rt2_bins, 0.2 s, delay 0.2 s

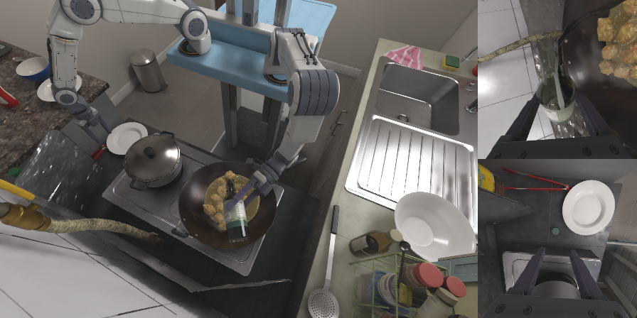R 699 -434 913, 0 0 -100, -100 0 0, 50. L 763 232 1003, 92 -34 -22, -15 21 -97, 64. Camera 945 346 1674, -45 -23 -86, -44 90 -1

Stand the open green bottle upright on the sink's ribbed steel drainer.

0 128 128 128 128 128 128 95 125 126 133 113 150 127 83
